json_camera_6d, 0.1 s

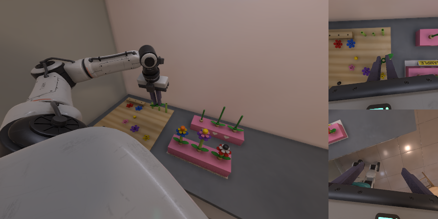R 384 221 66, 0 77 64, 63 50 -60, 128. L -37 -38 620, 8 57 81, 95 20 -23, 15. Base. Head 51 40. Camera 552, 0 -77 -64
{"right": {"position": [0.384, 0.221, 0.066], "rotation": [0.779, -0.402, 0.481, 0.627, 0.497, -0.600], "gripper": 0.128}, "left": {"position": [-0.037, -0.038, 0.620], "rotation": [0.297, -0.794, 0.530, 0.952, 0.199, -0.234], "gripper": 0.015}, "base": [0.000, 0.000, 0.000], "head": [0.891, 0.693]}

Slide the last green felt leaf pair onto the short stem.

{"right": {"position": [0.385, 0.222, 0.066], "rotation": [0.779, -0.401, 0.482, 0.627, 0.498, -0.599], "gripper": 0.128}, "left": {"position": [0.018, -0.043, 0.613], "rotation": [0.434, -0.760, 0.484, 0.892, 0.286, -0.351], "gripper": 0.013}, "base": [0.000, 0.000, 0.000], "head": [0.891, 0.693]}
